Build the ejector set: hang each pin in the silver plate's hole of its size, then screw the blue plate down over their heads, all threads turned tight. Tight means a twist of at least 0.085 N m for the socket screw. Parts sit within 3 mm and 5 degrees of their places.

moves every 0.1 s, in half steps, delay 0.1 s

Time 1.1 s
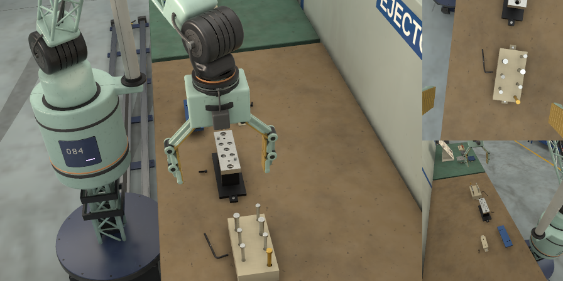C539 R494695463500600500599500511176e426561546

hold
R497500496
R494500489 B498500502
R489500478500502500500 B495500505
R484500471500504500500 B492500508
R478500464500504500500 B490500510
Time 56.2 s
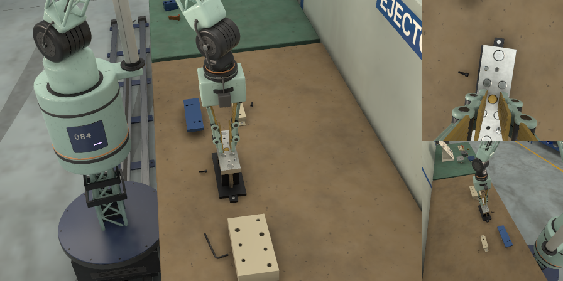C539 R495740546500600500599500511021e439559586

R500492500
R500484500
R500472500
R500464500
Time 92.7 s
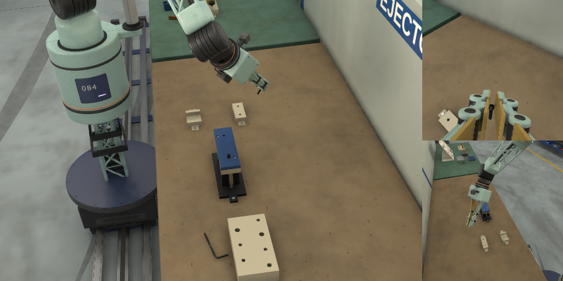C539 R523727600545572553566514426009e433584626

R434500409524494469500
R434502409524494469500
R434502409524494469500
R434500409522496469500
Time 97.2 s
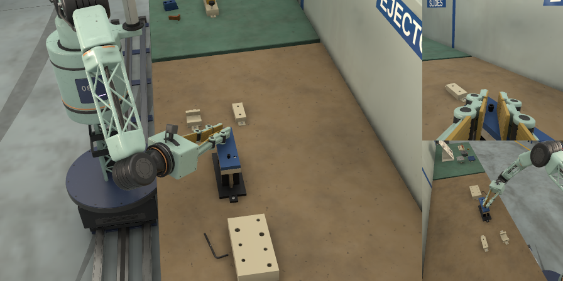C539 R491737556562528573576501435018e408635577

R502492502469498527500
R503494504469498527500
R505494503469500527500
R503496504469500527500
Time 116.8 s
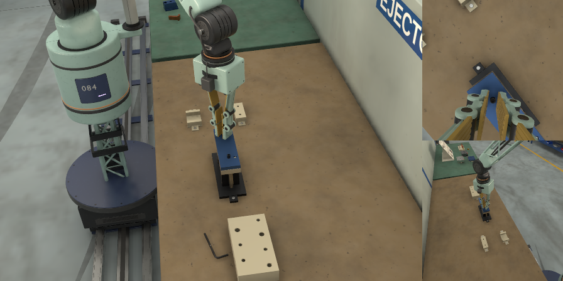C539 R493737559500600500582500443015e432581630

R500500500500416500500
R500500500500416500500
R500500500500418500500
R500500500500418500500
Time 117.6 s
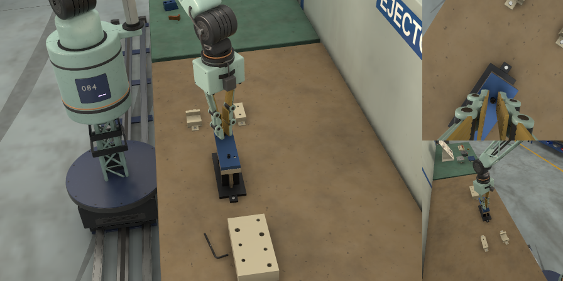C539 R493737559500600500580500560015e432581630

R500500500500418500500
R500500500500418500500
R502500500500416500500
R502500500500416500500
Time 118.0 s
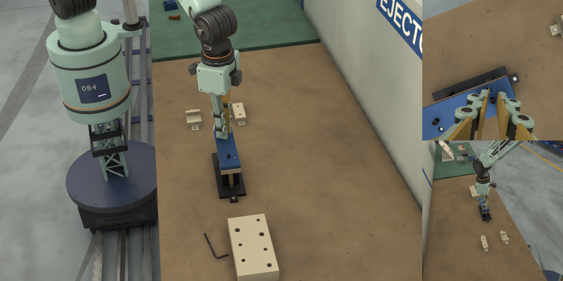C539 R493737559500600500530500595015e432581630

R500500500500418500500
R498500500498418500500
R500500500498416500500
R500500500500416500500
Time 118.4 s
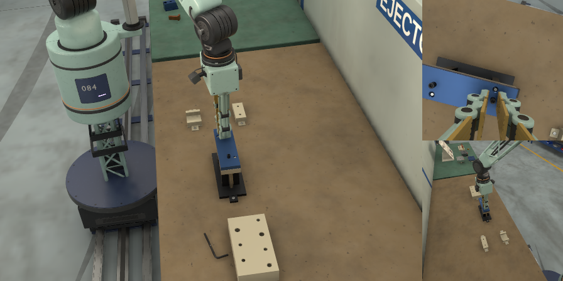C539 R493737559500600500469500595015e432581630

R500500500500416500500
R500500500500418500500
R500500502500418500500
R500502500500416500500
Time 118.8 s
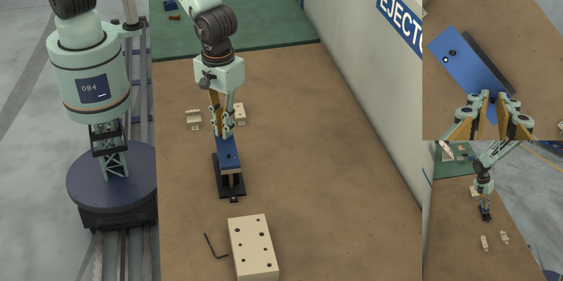C539 R493737559500600500420500559015e432581630

R500500500500422500500
R500500500500452500500
R500500500
R500500500500498500500
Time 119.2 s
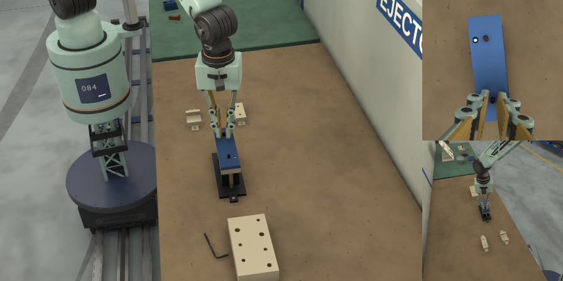C539 R493737559500600500401500511015e432581630

R500500500500500500485
hold
hold
hold
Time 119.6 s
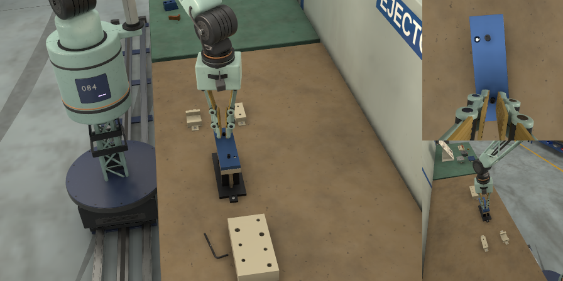C539 R493737559500600500401500510010e432581630

hold
hold
R500500500500534500500
R500500500500570500500
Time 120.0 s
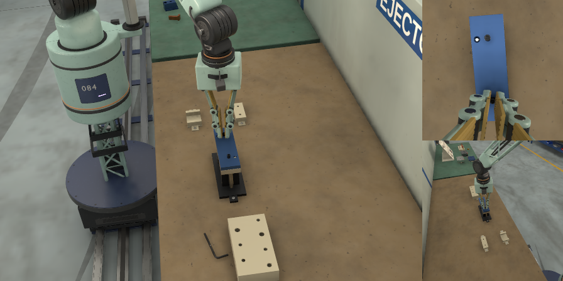C539 R493737559500600500401500513008e432581630

R500500500500584500500
R500500500500582500500
R500500500500582500500
R500498500500584500500
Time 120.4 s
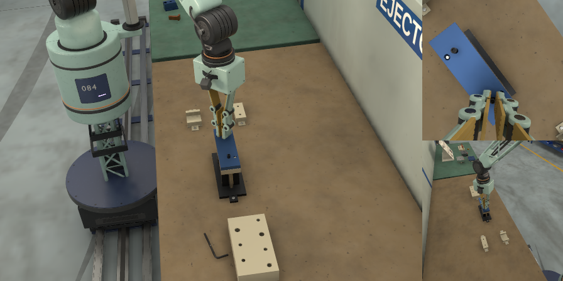C539 R493737559500600500426500568008e432581630

R500498500500584500500
R500498500500582500500
R500498500500582500500
R500498500500582500500
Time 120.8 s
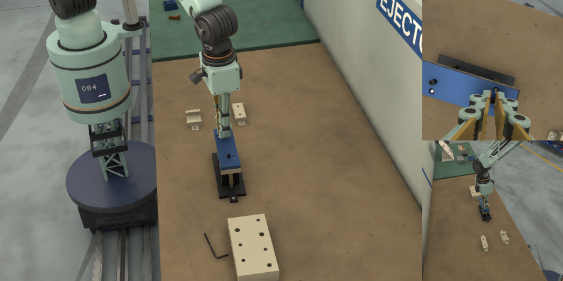C539 R493737559500600500479500598008e432581630

R500498500500584500500
R500498500500584500500
R500498500500582498500
R500498500500582498500
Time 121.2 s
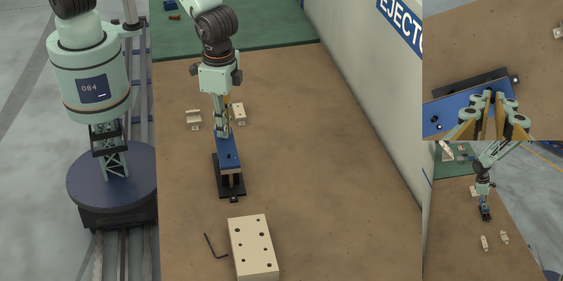C539 R493737559500600500540500592008e433581630

R500498500500584500500
R500498500502584502500
R500498500502582500500
R500498500500582498500
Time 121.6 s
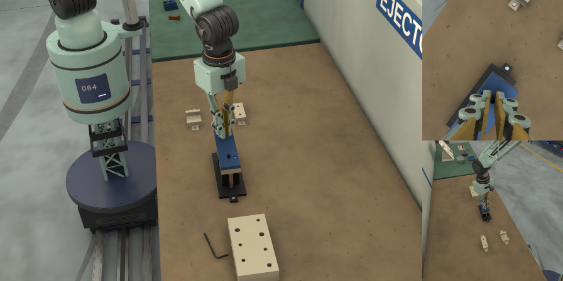C539 R493737559499600501586500551008e433581630

R500498500498584498500
R500498500500584500500
R500498500502582500500
R500498500502582500500
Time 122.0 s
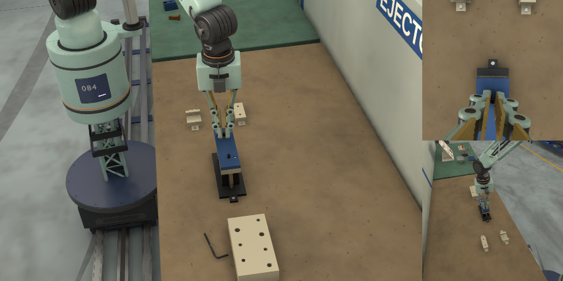C539 R493737559500600500600500491008e432581630

R500498500500582500500
R500498500498582500500
R500498500500584500500
R500498500502584500500
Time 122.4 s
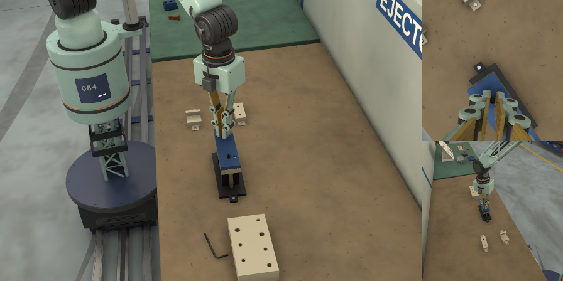C539 R493737559500600499576500435008e432581630

R500498500502584500500
R500498500500582500500
R500498500498582500500
R500498500498584500500
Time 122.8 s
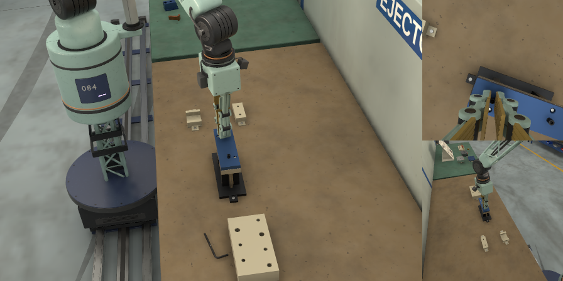C539 R493737559500600500524500403008e432581630

R500498500500584500500
R500498500500582500500
R500498500500582498500
R500498500500578498510
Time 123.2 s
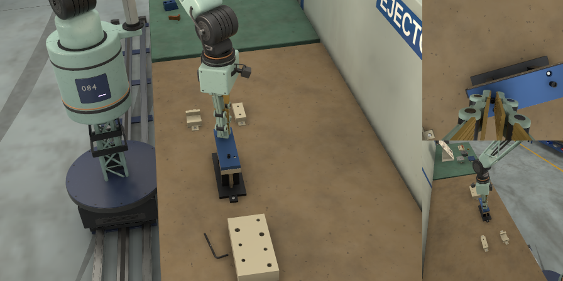C539 R493737559500600500463500407008e433581630

R500498500500550500507
hold
R500500500
hold
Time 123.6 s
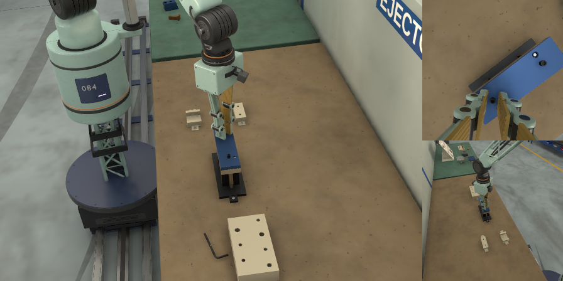C539 R493737559500600500437500422016e432581630

hold
hold
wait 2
R500500500500468500500
R500500500500434500500
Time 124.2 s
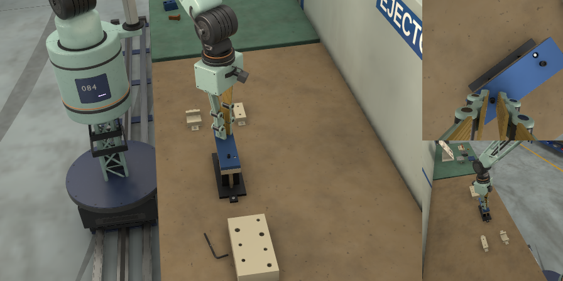C539 R493737559500600500440500420015e432581630

R500500500500420500500
R500500500500420500500
R500500500500420500500
R500500500500420500500
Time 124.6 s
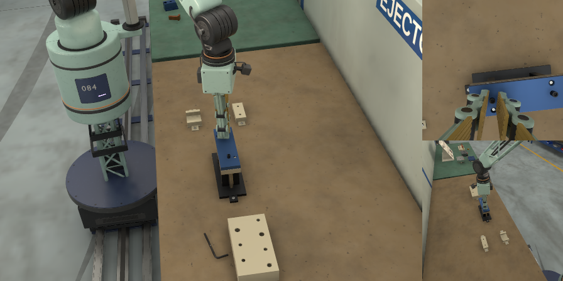C539 R493737559500600500494500400015e432581630

R500500500500420500500
R500500500500420500500
R500500500500422500500
R500500500500422500500
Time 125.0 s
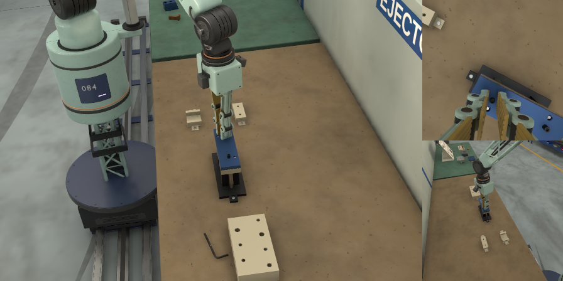C539 R493737559500600500551500414015e432581630

R500500500500420500500
R500500500500420500500
R500500500500420500500
R500500500500422500500
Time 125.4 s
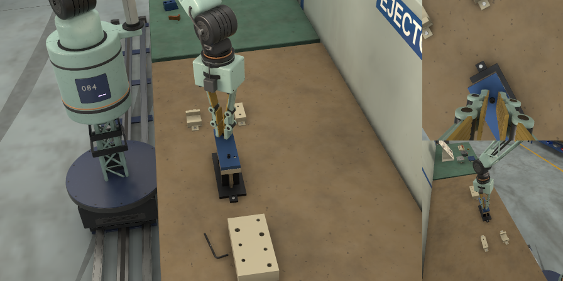C539 R493737559500600500590500457015e432581630

R500500500500422500500
R500500500500420500500
R500500500500420500500
R500500500498420500500
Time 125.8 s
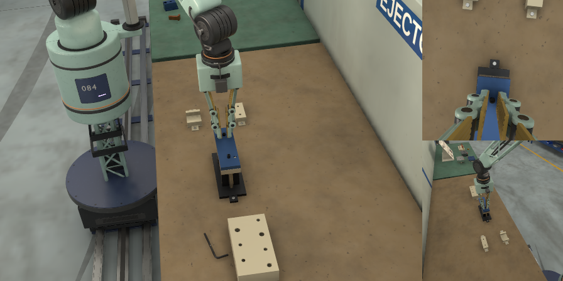C539 R493737559500600500599500515015e432581630

R500500500498422500500
R500500500500422500500
R500500500500420500500
R500500500500420500500
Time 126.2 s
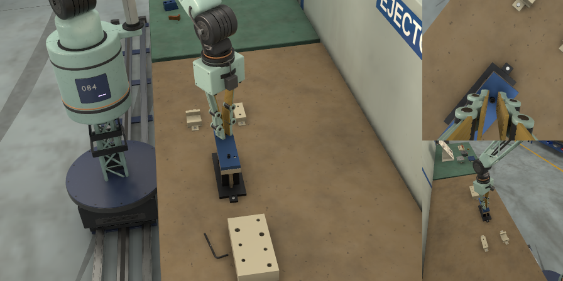C539 R493737559500600500574500567016e432581630

R500498500500420500500
R500500498500422500500
R500500500500422500500
R500500500500420500500
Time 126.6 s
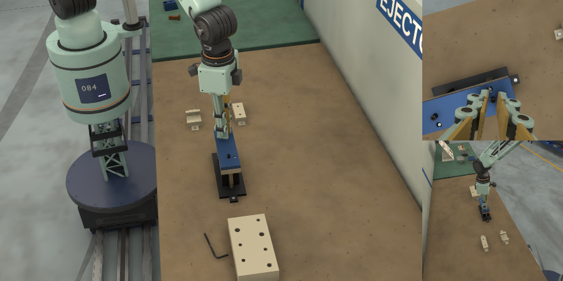C539 R493737559500600500524500597015e432581630

R500500500498420500500
R500502500498422500500
R500500502500420500500
R500500500500420500500
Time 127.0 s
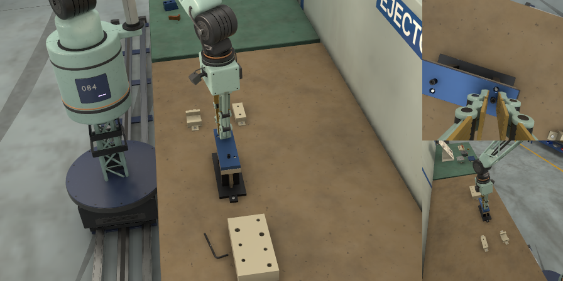C539 R493737559500600500465500594015e432581630

R500500500500422500500
R500500500500422500500
R500500500500420500500
R500500500500420500500
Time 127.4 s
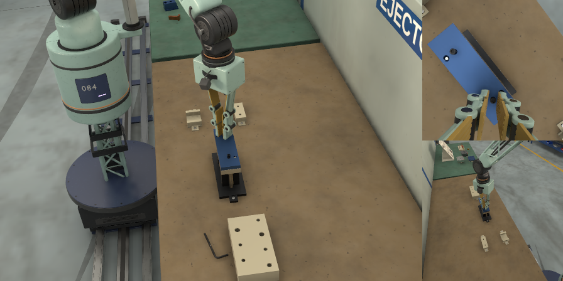C539 R493737559500600500419500558015e432581630

R500500500500422500500
R500500500500426500500
R500500500500454500500
R500500500500484500500
